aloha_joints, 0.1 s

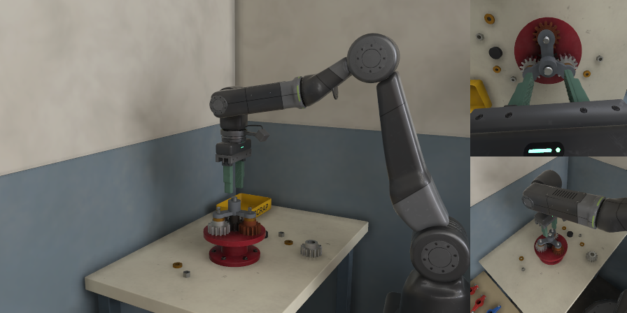R joints 0 28 71 0 80 7, 567 -66 999, 0 0 -100, 13 99 0, 47. Torso joints 349. Base. Camera 103 1085 1347, 36 -91 -21, -93 -37 -1
[0.003, 0.492, 1.244, 0.004, 1.404, 0.124, 0.43, 0.349, 0.000, 0.000, 0.000]

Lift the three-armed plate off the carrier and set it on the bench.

[0.003, 0.513, 1.292, 0.004, 1.335, 0.124, 0.43, 0.349, 0.000, 0.000, 0.000]
